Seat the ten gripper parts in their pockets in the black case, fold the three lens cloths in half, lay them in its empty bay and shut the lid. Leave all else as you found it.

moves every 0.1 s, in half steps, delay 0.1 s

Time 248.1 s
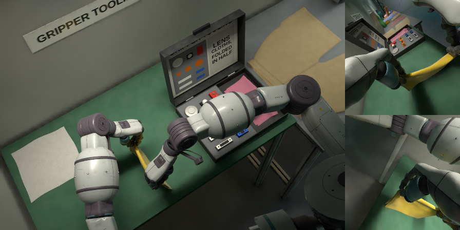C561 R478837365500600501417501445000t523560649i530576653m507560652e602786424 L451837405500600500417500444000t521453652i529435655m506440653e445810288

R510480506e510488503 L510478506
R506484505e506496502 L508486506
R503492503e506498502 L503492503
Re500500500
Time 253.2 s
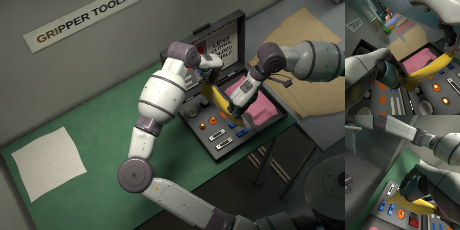C561 R558819429500600500417500445000t523561649i530576654m506559652e684791443 L531820467500600499417500445000t521453653i530436655m506440653e462798356

R556508536e550512493 L556508536502500501500m500505498
R556512536e545516493 L554514535
R554518535e549516492 L554520535m501506498
R553526537 L553526534
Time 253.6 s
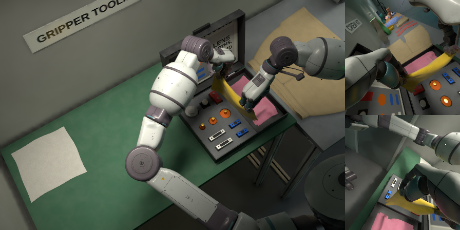C561 R568822435500600500417500445000t523561649i530576654m506559652e695794441 L541822473500600500417499445000t521453653i530436655m506440653e467798365

R551530535500500500500 L551530535
R550532534 L550532534
R541528526 L541530526
R529520519e524508494 L527520518e516504519
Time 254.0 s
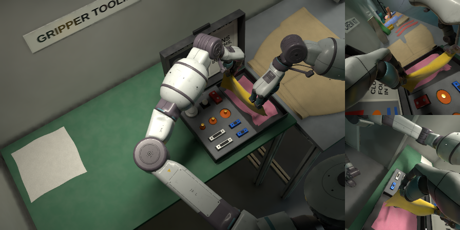C561 R578828442500600500417500445000t523561649i530576654m506559652e704800440 L551829480500600499417499445000t521453653i530436655m507440654e473801373

R514510509 L512508507e508496509
hold
L498502499
hold
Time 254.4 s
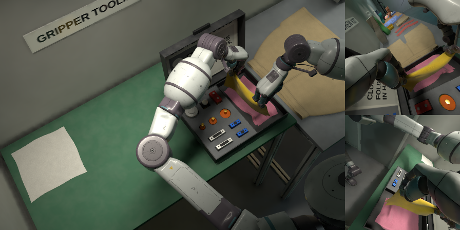C561 R580829443500600500417500445000t523561649i530576654m506559652e706800439 L552830481500600500417500444000t521453653i530436655m507440654e474800374

hold
hold
hold
hold
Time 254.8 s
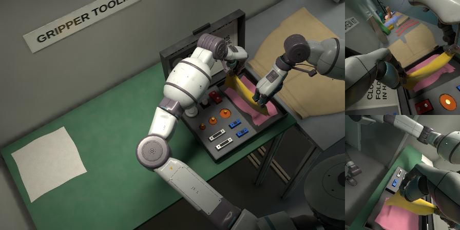C561 R580829443500600500417500445000t523561649i530576654m506559652e706800439 L552830481500600500417500444000t521453653i530436655m507440654e474800374

hold
hold
hold
hold
hold
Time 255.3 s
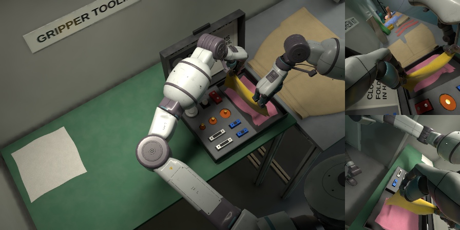C561 R580829443500600500417500445000t523561649i530576654m506559652e706800439 L552830481500600500417500444000t521453653i530436655m507440654e474800374

hold
R496502499497500503500 L500504500
R493502496496500507500 L499508502
R490506497494500510500 L499514502
R488508495491500514500 L499518502
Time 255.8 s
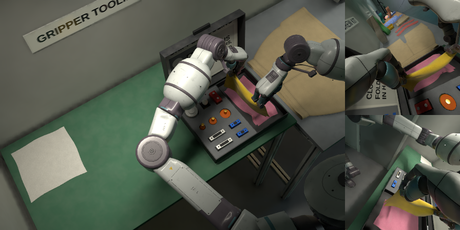C561 R579829443496600497417495445000t523561649i530576654m506559652e706802439 L552832481500600500417500444000t521453653i530436655m507440654e474801374

R488512495490500515500 L499518502
R490514497490500515500 L500518503
R491516498490500515500 L500518503
R493516496490500515500 L500518500
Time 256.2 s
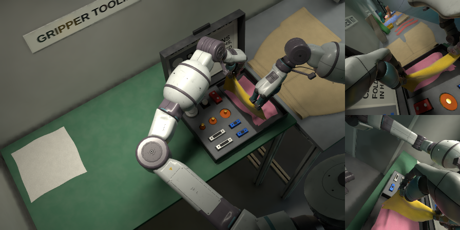C561 R575833441484598489418481446000t523561649i530576654m506559652e708810439 L552836481500600500417500444000t521453653i530436655m507440654e473803374

R493520496490500515500e515532494 L500518500
R491522498491500514500 L500516500
R494520498491500511500 L500514500
R497516500494500508500 L500510500
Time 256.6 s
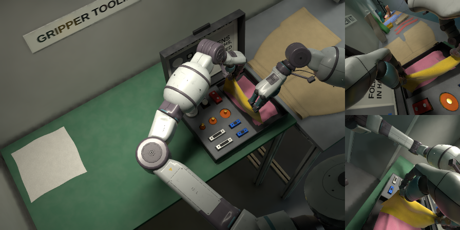C561 R574836441477596484420472447000t523561649i530576654m506559652e710816438 L552839481500600500417500444000t521453653i530436655m507440654e473805374

L500506500
hold
R498500499
hold
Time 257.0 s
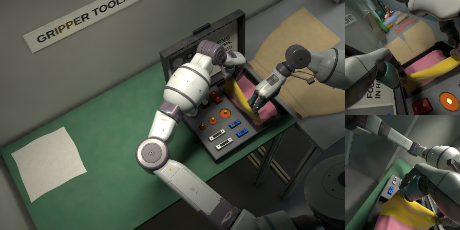C561 R574837441475595483420470448000t523561649i530575654m506559652e710818438 L552840481500600500417500444000t521453653i530436655m507440654e473805374

hold
hold
hold
hold
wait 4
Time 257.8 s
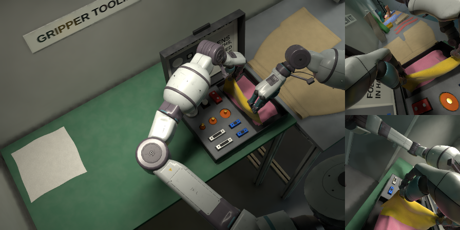C561 R574837440475595483420470448000t523561649i530575654m506559652e710818438 L552840481500600500417500444000t521453653i530436655m507440654e473805374

hold
hold
hold
hold
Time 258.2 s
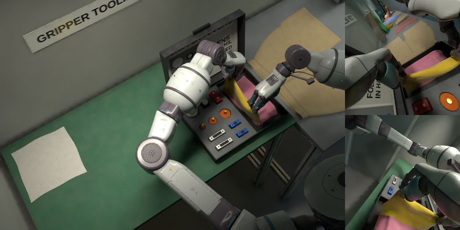C561 R574837440475595483420470448000t523561649i530575654m506559652e710818438 L552840481500600500417500444000t521453653i530436655m506440654e473805374

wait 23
Lm500506497
hold
hold
Lt503477492i498518493
hold
Lt503476491i500518492
Lt504475491i502518493m500506497
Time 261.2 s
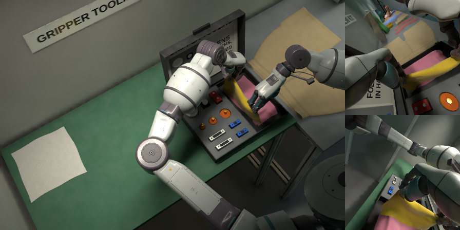C561 R574837440475595483420470448000t523561649i530575654m506559652e710818438 L552840481500600500417500444000t520454653i528436655m506441654e473805374

hold
hold
Lt504474491i500518493m501506497
hold
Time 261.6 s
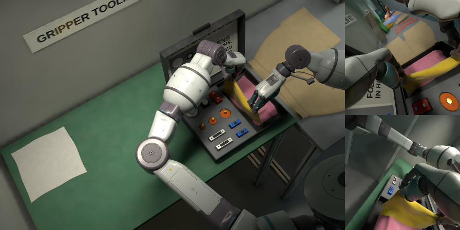C561 R574837440475595483420470448000t523561649i530575654m506559652e710818438 L552840481500600500417500444000t519454653i527437655m505441653e473805374

hold
hold
hold
hold
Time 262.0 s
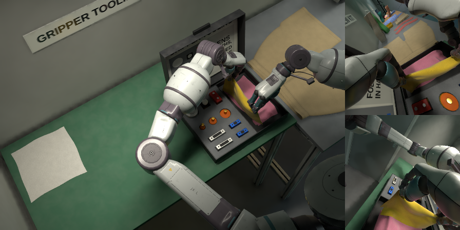C561 R574837440475595483420470448000t523561649i530575654m506559652e710818438 L552840481500600500417500444000t519454654i526437655m505441654e473805374

hold
hold
R501498498500506500500
R501496498500512497500
R504494498497518495500 L500498500
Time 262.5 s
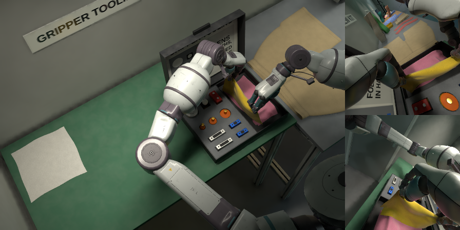C561 R574837440475595483419470450000t523561649i530575654m506559652e712817437 L552840482500600500417500444000t519454654i526437655m505441654e473805374

R504492498498520493500
R503494500498522493500 L500498500
R501496498498522493500
R503498497496524492500e521472491
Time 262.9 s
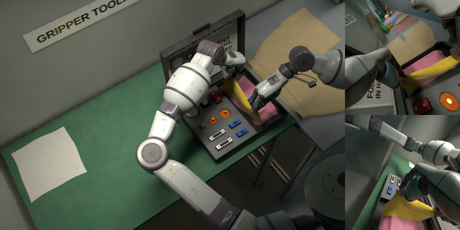C561 R574836440478596485410474465000t523561649i530576654m506559652e715813436 L552839481500600500417500444000t519454654i526437655m505441654e473805374

R504498498498524493500
R504498498498522493500 L500498500
R504500498498522493500
R503500500498524493500 L500498500
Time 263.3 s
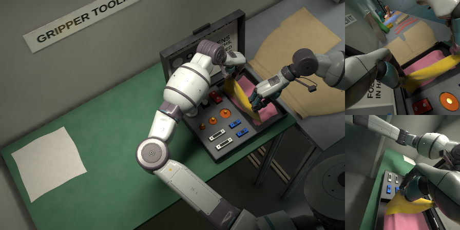C561 R575836440481597487404479481000t523561649i530576654m506559652e718808434 L552839482500600500417500444000t519454654i526437655m505441654e473805374

R503500500500522494500e519472490
R503500500498518496500
R503500500500512497500
R501502498
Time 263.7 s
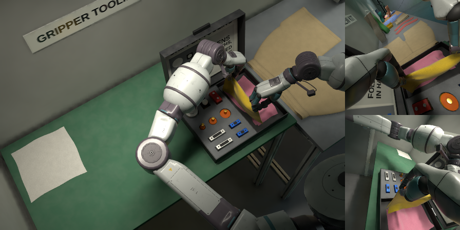C561 R576836440483598488402482493000t523561649i530576654m506559652e721803433 L552839481500600500417500444000t519454654i526437655m505441654e473805374

R500500500500502500500
hold
hold
hold
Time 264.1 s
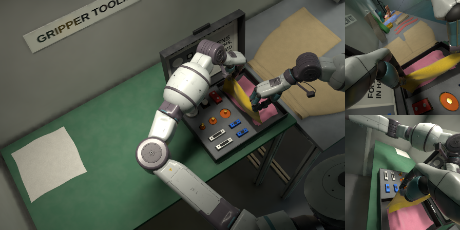C561 R576836440483598488402482495000t523561649i530576654m506559652e721803433 L552839481500600500417500444000t519454654i526437655m505441654e473805374

hold
hold
hold
hold
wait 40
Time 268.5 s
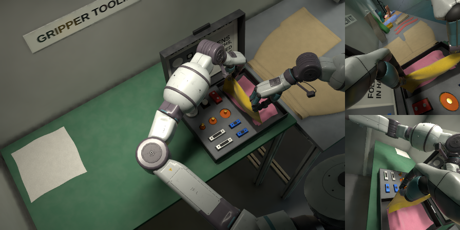C561 R576836440483598488402482495000t523561649i530576654m506559652e721803433 L552839481500600500417500444000t519454654i526437655m505441654e473805374

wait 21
R500494500 L500498500
R500488500499500502500 L500496500
R498484499497500503500 L500492500e502492501
R498484496497500503500 L500492500e502492501
R498488496495500506500 L502492501e502494501
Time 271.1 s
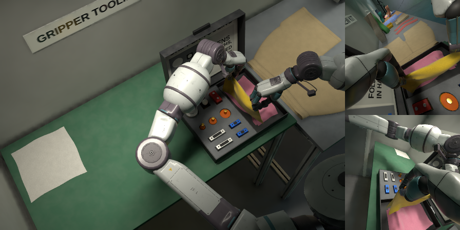C561 R576833440481597487402481495000t523561649i530576654m506559652e721803433 L552837482500600500417500444000t519454654i526437655m505441654e473804374

R495492496495500509500 L500494500e502494501
R494498498494500510500 L500494500
R493498496495500509500 L500494500
hold
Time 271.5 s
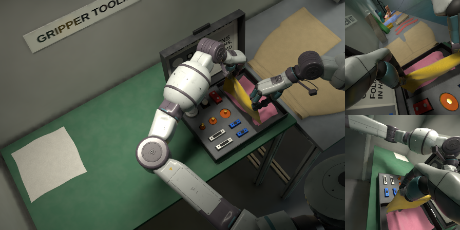C561 R574832439476596484403475496000t523561649i530576654m506559652e722806432 L552836482500600500417500444000t519454654i526437655m505441654e473803374

R498500499
hold
hold
hold
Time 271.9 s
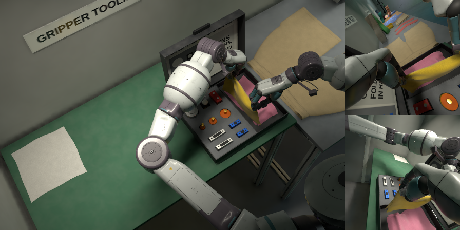C561 R574832439475595483404474496000t523561649i530576654m506559652e722806432 L552836481500600500417500444000t519454654i526437655m505441654e473803374

hold
hold
hold
hold
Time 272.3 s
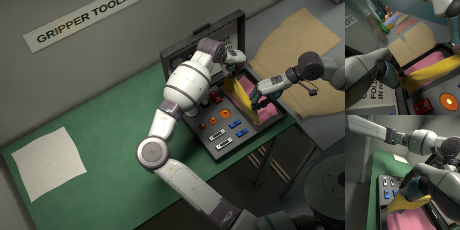C561 R574832439475595483404474496000t523561649i530576654m506559652e722806432 L552836482500600500417500444000t519454654i526437655m505441654e473803374

hold
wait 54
R496504499499500502500 L500502500
R491508498
R490512497497500503500 L499504502
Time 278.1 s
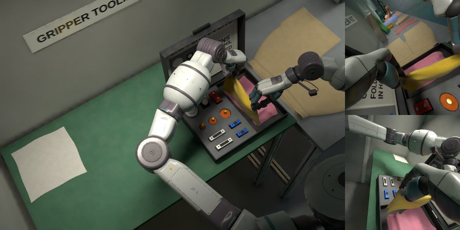C561 R573832438474595483404473496000t523561649i530576654m506559652e722807433 L552836481500600500417500444000t519454654i526437655m505441654e473803374

R491514498497500503500 L499506502
R496518499497500503500 L500506503
R497520500 L500506503
R500518500 L499506502
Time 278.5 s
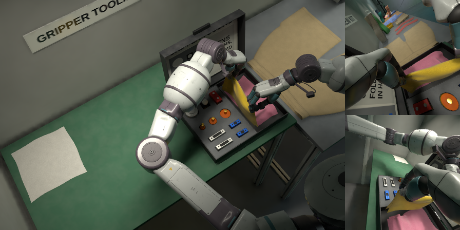C561 R572836438473594481404471497000t523561649i530576654m506559652e721810433 L552838482500600500417500444000t519454654i526437655m505441654e474804374

R500514500 L500506500
R505508504 L500504500
R510504506e512498495 L500504500
R517502511 L499506502
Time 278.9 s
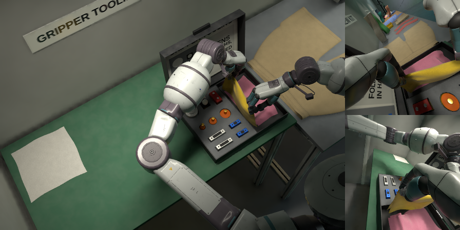C561 R573838439472594481404471496000t523561649i530576654m506559652e722810432 L552839482500600500417500444000t519454654i526437655m505441654e473805374

R518500513 L500506503
R518498513
R519502511 L503504503
R519504511 L504504501
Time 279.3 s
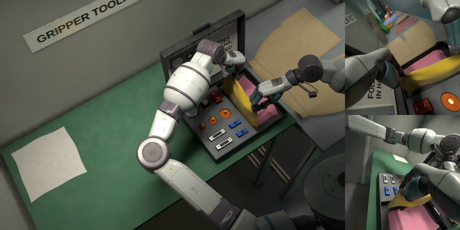C561 R577838441472594481404471497000t523561649i530576654m506559652e725811431 L552840483500600500417500444000t519454654i526437655m505441654e474805375

R517504511 L504506501
R512504510 L502504501
R508508506 L502504501
R505510504 L502502501
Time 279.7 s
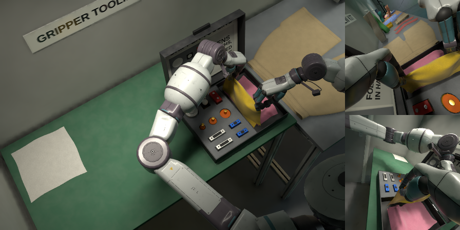C561 R579839443472594481404471497000t523561649i530576654m506559652e727813430 L553841483500600500417500444000t519454654i526437655m505441654e474806375

R503508500 L502502501
R502504501
R500502500
L500500500
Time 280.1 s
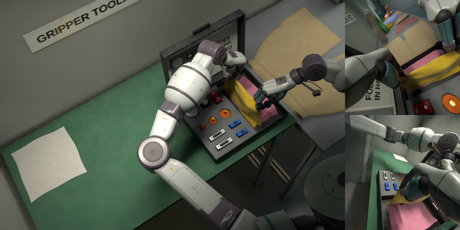C561 R580841443472594481404471496000t523561649i530576654m506559652e727813430 L553841483500600500417500444000t519454654i526437655m505441654e474806375

hold
hold
hold
hold
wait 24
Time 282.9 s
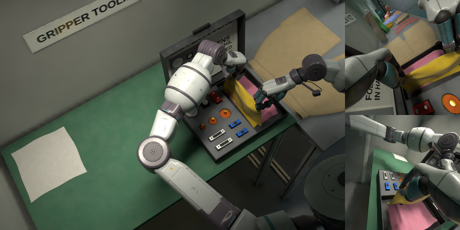C561 R580841443472594481404471496000t523561649i530576654m506559652e727813430 L553841483500600500417500444000t519454654i526437655m505441654e474806375

hold
hold
hold
hold
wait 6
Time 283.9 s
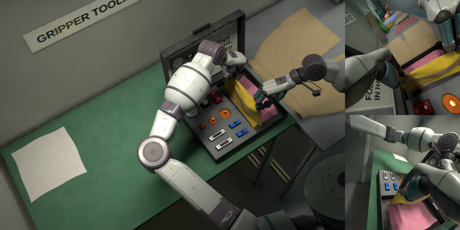C561 R580841443472594481404471496000t523561649i530576654m506559652e727813430 L553841483500600500417500444000t519454654i526437655m505441654e474806375

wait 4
R497502497499500502500
R493502496497500503500 L500502500
R490504494497500503500e496500502
R488504493497500503500
R488504493499500504500 L499502502
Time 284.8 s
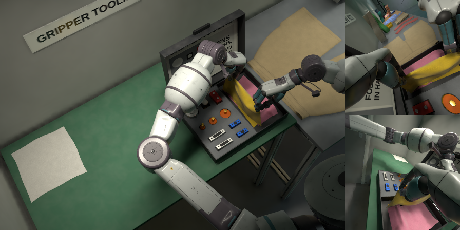C561 R578841442471593480405470497000t523561649i530576654m506559652e727814430 L553841483500600500417500444000t519454654i526437655m505441654e474806375

R488506493498500506500
R487504494
R487506494497500503500 L500502500
R490504494497500503500
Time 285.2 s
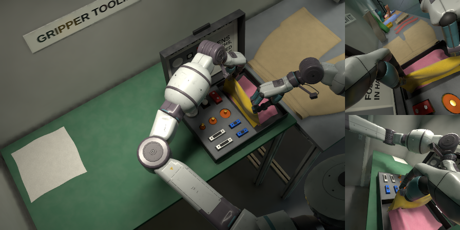C561 R575842441468592479406467497000t523561649i530575654m506559652e726816431 L553842483500600500417500444000t519454654i526437655m505441654e474806375

R494504495497500503500
R497502497
hold
hold
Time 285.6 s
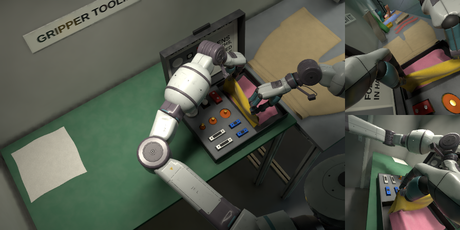C561 R574843440467592477406465498000t523561649i530575654m506559652e725817431 L553842483500600500417500444000t519454654i526437655m505441654e474806375

hold
hold
hold
hold
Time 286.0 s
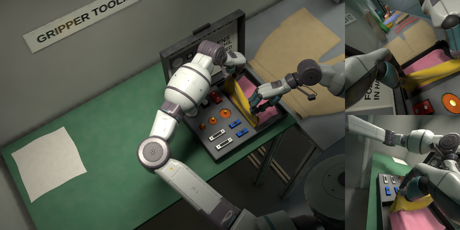C561 R574843440467592477406465498000t523561649i530575654m506559652e725817431 L553842483500600500417500444000t519454654i526437655m505441654e474806375

hold
hold
hold
hold
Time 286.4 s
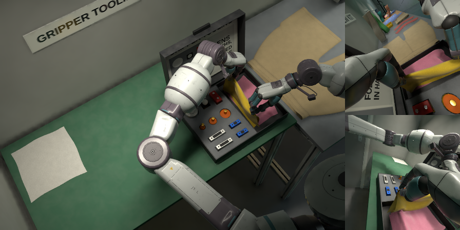C561 R574843440467592477406465498000t523561649i530575654m506559652e725817431 L553842483500600500417500444000t519454654i526437655m505441654e474806375

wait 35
R502500501
R505500504 L502502501
R510500506
R510500506501500498500 L502502501
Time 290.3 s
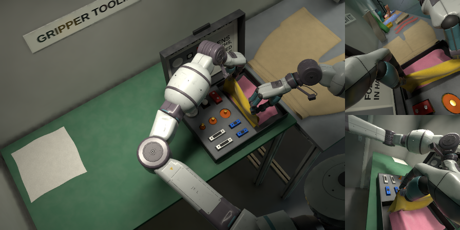C561 R575843441467592477406465498000t523561649i530575654m506559652e726817430 L553842483500600500417500444000t519454654i526437655m505441654e474806375

R510500506 L502502501
R508500506 L502502501
R509500508 L502502501
R510500506501500498500
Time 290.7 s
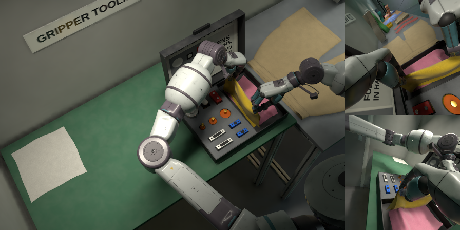C561 R577843442467592478406466498000t523561649i530575654m506559652e727817430 L553842484500600500417500444000t519454654i526437655m505441654e474806376

R510500506 L502502501
R510500506e505492497
R509502508 L502502501
R509500508501500498500
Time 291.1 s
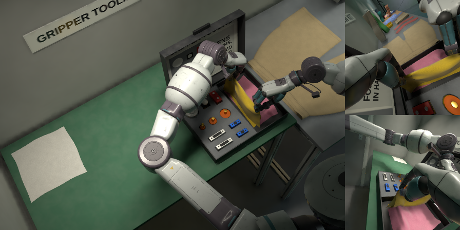C561 R579843443468592478406467497000t523561649i530575654m506559652e729816429 L553843484500600500417500444000t519454654i526437655m505441654e475807376

R510500506 L504502501
R510500506
R510502506500500497500
R509500508 L502502501
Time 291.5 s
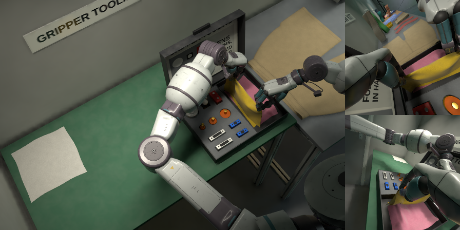C561 R582843445469593479405468497000t523561649i530575654m506559652e730816428 L554843484500600500417500444000t519454654i526437655m505441654e475807376

R508502506
R509506505501500498500 L503504503
R509506505 L505504504
R507506504503500497500 L506506502
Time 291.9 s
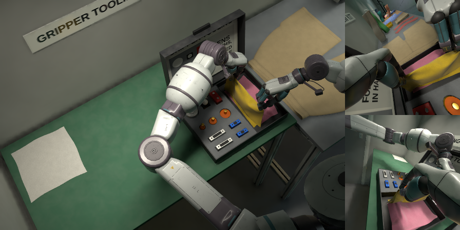C561 R583844446470593479405469497000t523561649i530575654m506559652e730817428 L555844484500600500417500444000t519454654i526437655m505441654e475807377

R506506505 L505506504
R506506505503500497500 L505506504
R508506506 L505506504
R509506505503500497500 L506506502e502496501
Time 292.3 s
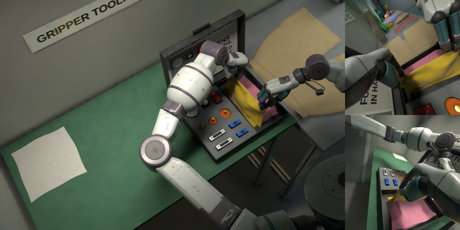C561 R585845447472594481405471496000t523561649i530575654m506559652e731816427 L556845485500600500417500444000t519454654i526437655m505441654e476808377

R509508505 L504506501
R509508505503500497500 L504504501
R506508505 L505506504
R506506505501500496500 L506508505
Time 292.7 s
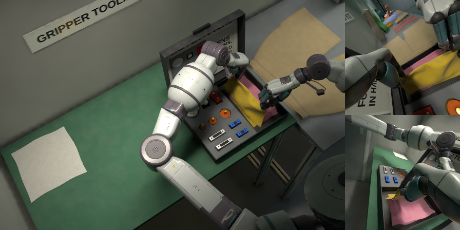C561 R587847448473595482404472496000t523561649i530575654m506559652e732817427 L557846486500600500417500444000t519454654i526437655m505441654e476807378

R506508505 L506510505
R505508504503500497500 L506510505
R506508502503500497500 L506508505
R506506502503500497500e504490498 L507508504
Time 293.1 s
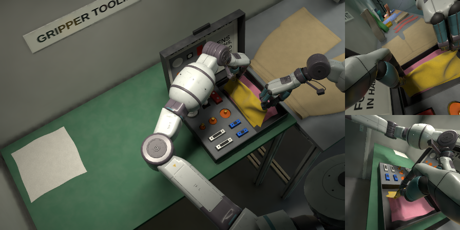C561 R588848449476595483403475496000t523561649i530575654m506559652e732816427 L558848487500600500417500444000t519454654i526437655m505441654e477808379

R507508504503500497500 L507508504
R506508505503500497500 L507510504
R505508504503500497500 L506508505
R505508504503500497500 L506508505
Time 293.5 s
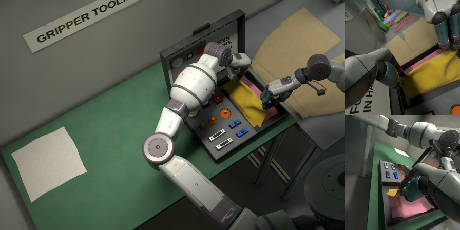C561 R589850450478596485403477496000t523561649i530575654m506559652e732815426 L559850487500600500417500444000t519454654i526437655m505441654e478809380

R506508502503500497500 L506508505
R507508504503500497500 L507510504
R506508505501500496500 L507510504
R506508505 L506508505
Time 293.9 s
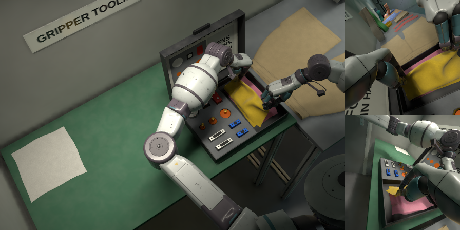C561 R591852451480597486402479495000t523561649i530576654m506559652e733815426 L561852488500600500417500445000t519454654i526437655m505441654e479810381

R505508504503500497500 L506508505
R505510504 L506510505
R506508502503500497500 L507510504
R506508502 L505510504e503498503
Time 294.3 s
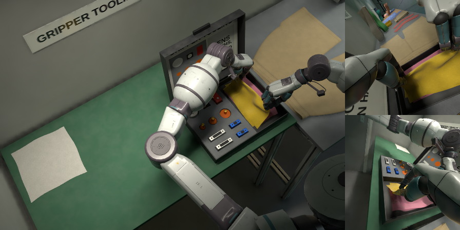C561 R592854452482597487402481495000t523561649i530576654m506559652e733815426 L562853489500600500417500444000t519454654i526437655m505441654e480811382

R505508504501500498500 L507508504
R505508504501500498500 L507508504
R507508504503500497500 L507510504
R507508504 L505510504
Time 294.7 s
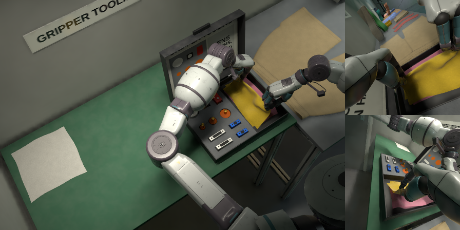C561 R593855453483598489402483495000t523561649i530576654m506559652e733815426 L564856490500600500417500444000t519454654i526437655m505441654e481811383

R505508504503500497500 L506508505
R505510504 L506508505
R505508504501500496500 L506508505
R507508504 L505510504
